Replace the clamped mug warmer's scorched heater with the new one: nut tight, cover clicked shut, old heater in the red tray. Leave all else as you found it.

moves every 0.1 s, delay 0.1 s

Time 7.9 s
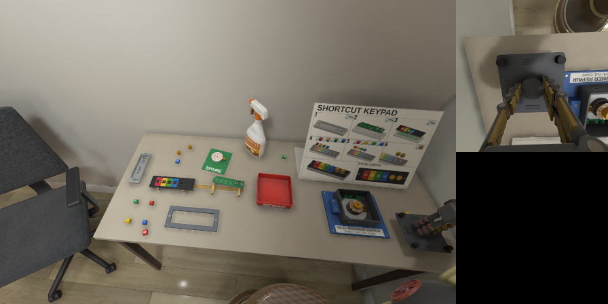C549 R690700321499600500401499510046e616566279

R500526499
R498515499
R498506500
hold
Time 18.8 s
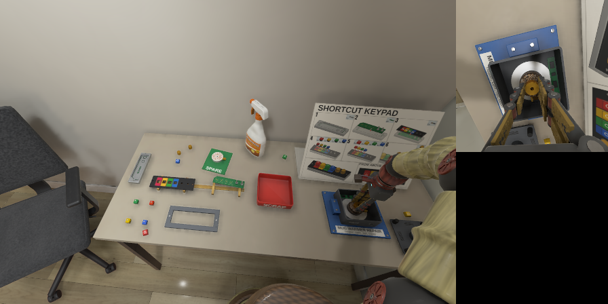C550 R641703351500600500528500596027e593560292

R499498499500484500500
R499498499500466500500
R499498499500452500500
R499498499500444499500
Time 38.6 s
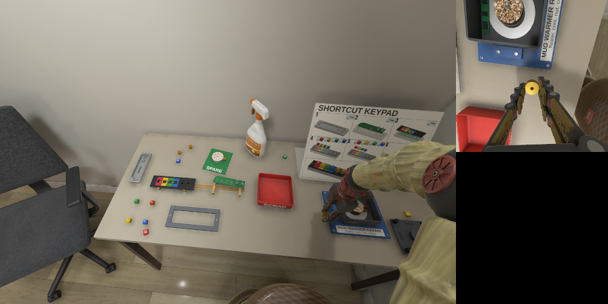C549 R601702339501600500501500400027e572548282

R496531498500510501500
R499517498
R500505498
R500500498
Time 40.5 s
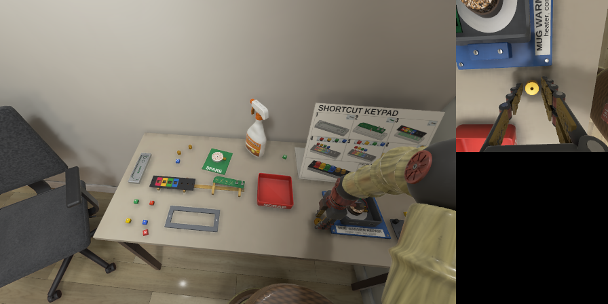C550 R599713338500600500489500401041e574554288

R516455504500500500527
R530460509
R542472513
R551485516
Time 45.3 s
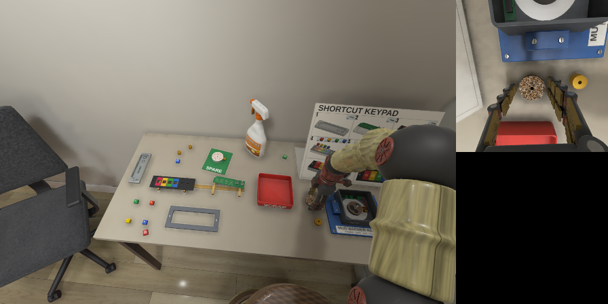C550 R599714362500600500489500401068e575562302

hold
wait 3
R501498499
R502498499
hold
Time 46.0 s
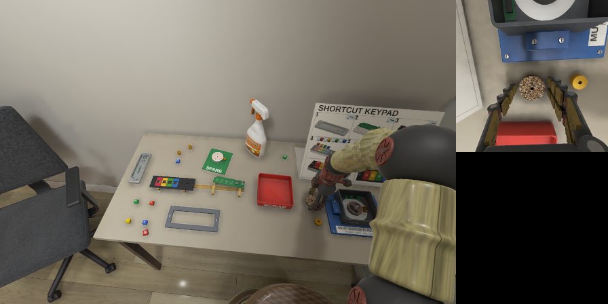C550 R599714362500600500489500401068e575562302

hold
hold
R500486499
R501472499
R509458497
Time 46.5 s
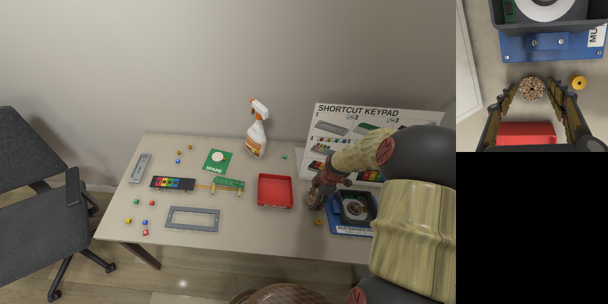C550 R599713362500600500489500401068e575561301

R518454493500500500505
R534460490
R547473487
R556486486
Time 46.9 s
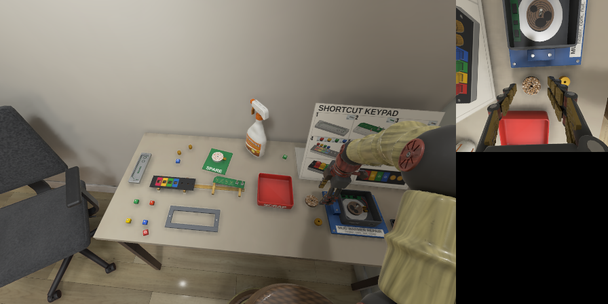C550 R607695360500600500489501401068e575552292

R559496484
R557500484
R551502485
R536511490
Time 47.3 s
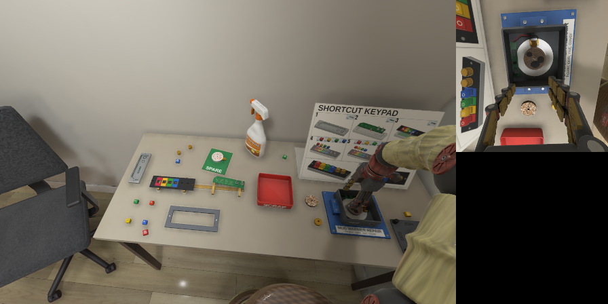C550 R630693354499600500489500401073e585553289

R520523494
R507532497
R501533499500500499481
R499525499
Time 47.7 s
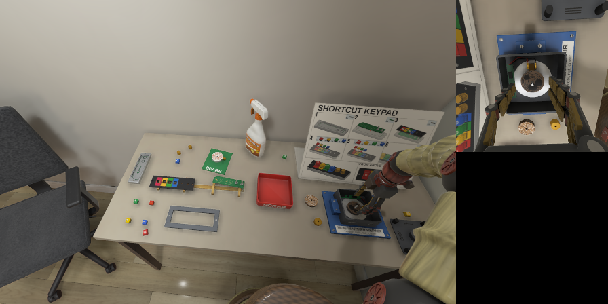C550 R641701351499600500489500401073e593559292

R499515498
R499506498
hold
hold
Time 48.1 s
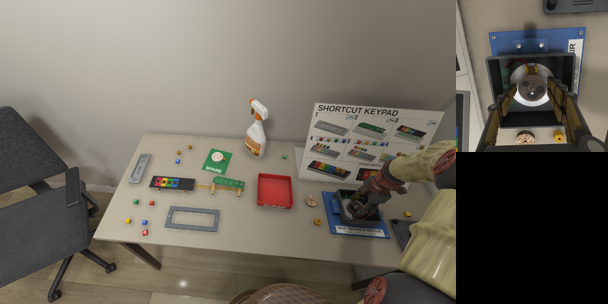C550 R641710350500600500489500401063e595563295

hold
hold
R499498500500500499493
R499498499500500499504
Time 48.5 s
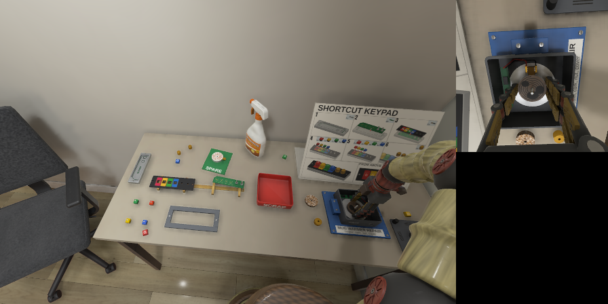C550 R641710351500600500489500401060e595563295

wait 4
R498498500
hold
hold
R498490499
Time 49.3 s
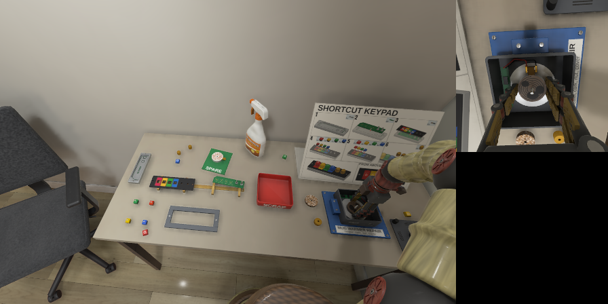C550 R641709351500600500489500401060e595563295

R498481499
R498474499
R497474499
R495472500500505501500
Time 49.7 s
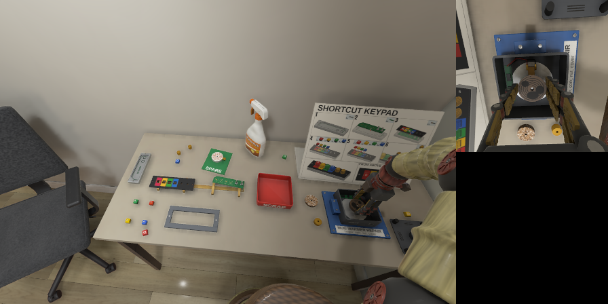C550 R641703351501600500489500401060e592560292

R491471502500511501500
R478476506500518500500
R463486509500523500500
R448493513500527500500
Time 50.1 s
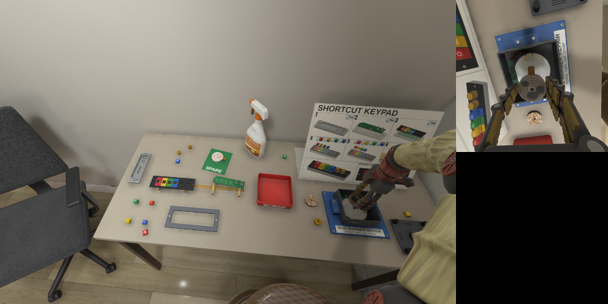C550 R634692353500600500469500405060e587554289

R440496515500529501500
R436498516500531501500
R436499516501531502500
R436498517501531501500
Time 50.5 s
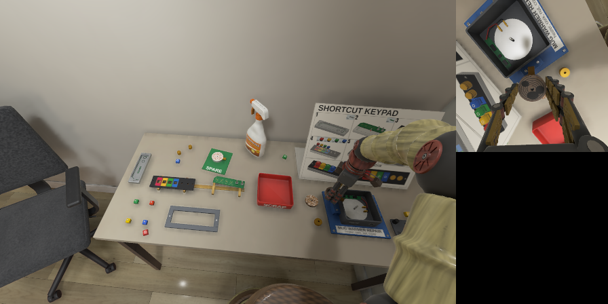C550 R610691360501600500431501427060e576551290

R437499516500531502500
R437499516500530502500
R437499516501530502500
R437498516501531501500
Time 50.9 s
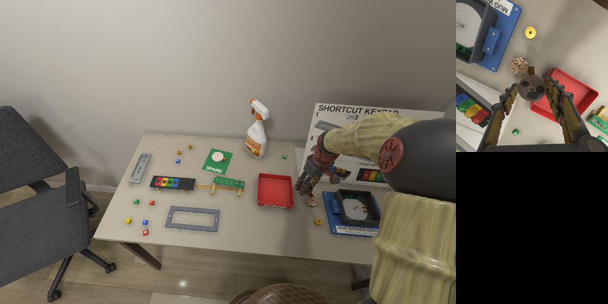C550 R583691367501600499406501465060e565550292

R440498515501530501500
R451501513501525502500
R466506509500520502500
R483514504500513502500
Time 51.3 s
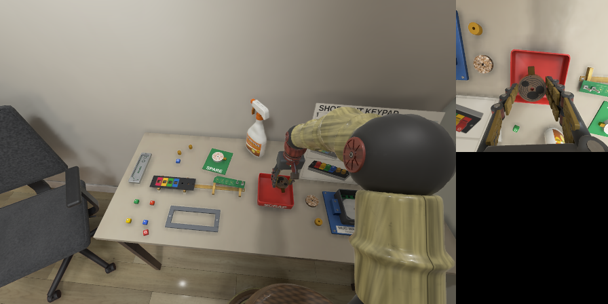C550 R562692373501600500400501501060e555551296

R496519501501507501500
R501513499
R501503499
hold
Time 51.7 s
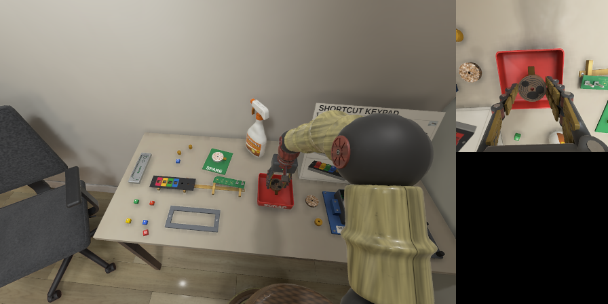C550 R558699374500600500401500514060e554554300

hold
hold
hold
R502499499
R503499499
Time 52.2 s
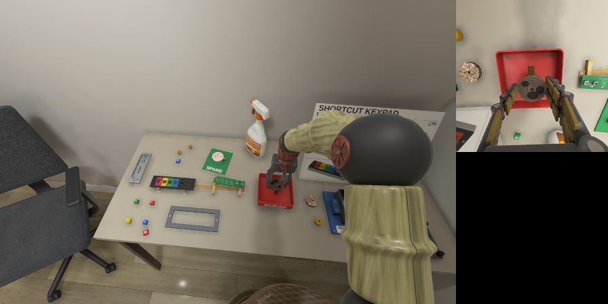C550 R557699375500600500401500514060e554554300

hold
hold
hold
R500508498
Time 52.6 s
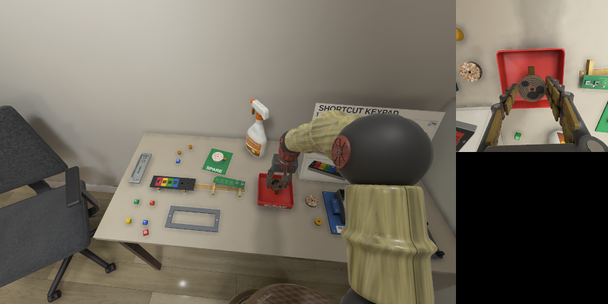C550 R558699375500600500401500514060e554554300

R500518498
R501526498
R501526499500499500511
R501521498
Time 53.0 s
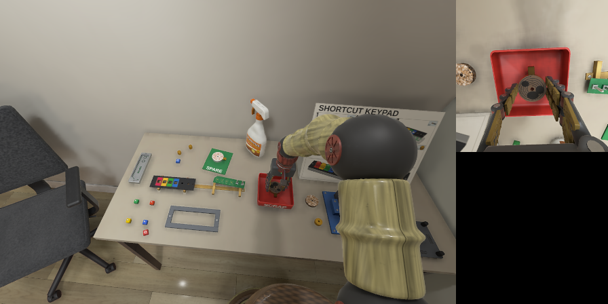C550 R558706375500600500401500514060e554558304

R501512498
R501503499
hold
R500499499
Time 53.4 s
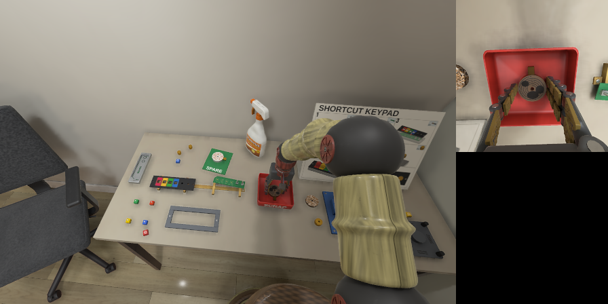C550 R558713374500600500401500513067e554562307

hold
hold
R501498499
hold
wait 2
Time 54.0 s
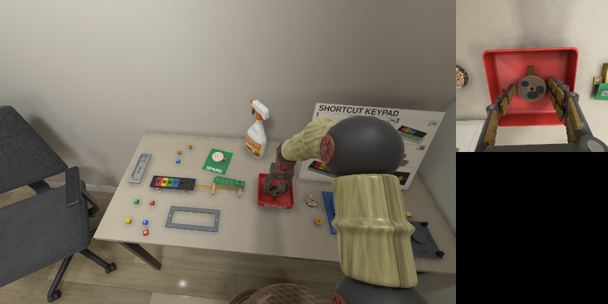C550 R558713374500600500401500513071e554562308

hold
R500485499
R500470499
R499458500500496500500
R495456502500490500504
